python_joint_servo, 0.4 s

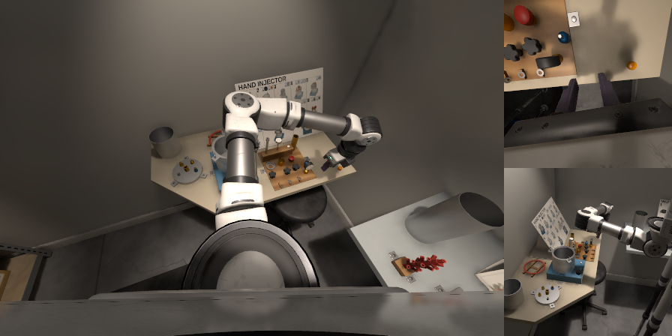R joints -9 95 99 105 96 85 59, 634 -320 71, 16 7 -98, 41 -91 0, 35. Torso joints 648. Base. Head -1 55. Camera 242 -1 624, 57 -1 -82, -2 -100 0
arm.servo_j([-0.155, 1.661, 1.725, 1.839, 1.674, 1.488, 1.032])
arm.gripper.move(0.035)
torso.move(0.648)
base.move(0.000, 0.000, 0.000)
head.move(-0.017, 0.959)

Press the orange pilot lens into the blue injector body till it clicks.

arm.servo_j([0.068, 1.599, 1.732, 1.505, 1.687, 1.491, 1.070])
torso.move(0.649)
head.move(-0.018, 0.959)
